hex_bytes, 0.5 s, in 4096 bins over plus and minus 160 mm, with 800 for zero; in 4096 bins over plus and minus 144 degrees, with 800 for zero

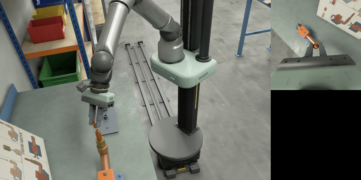R -211 632 617, -24 88 -42, -87 0 49, 20. Base. Camera 1731, -6 62 78, 99 10 0

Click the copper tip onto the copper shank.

7C17F6894800800800FFF800800800
